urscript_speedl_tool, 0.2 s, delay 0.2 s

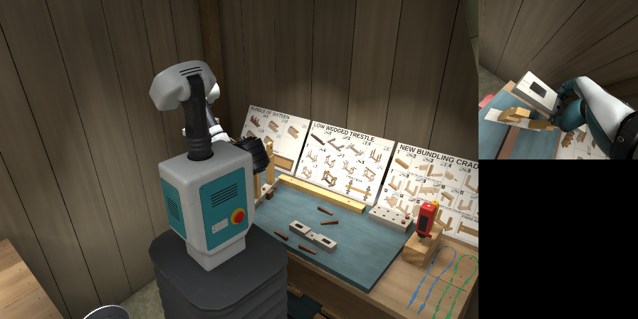R -222 632 1548, 9 99 12, -72 -2 69, 34, tips 13 22 124, 24 71 125, 6 71 125, -10 43 56, -22 42 51. Base. Camera 960, -3 47 88, 100 7 0

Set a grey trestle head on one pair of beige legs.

speedl(in_tool([0.006, -0.006, 0.058, -0.02, -0.01, -0.06]), a=5)
rq_move(204)
set_thumb([0.000, 0.000, 0.000])
set_index([0.000, 0.000, 0.000])
set_middle([0.000, 0.000, 0.000])
set_ring([0.000, 0.000, 0.000])
set_little([0.000, 0.000, 0.000])
set_base([0.000, 0.000, 0.00])
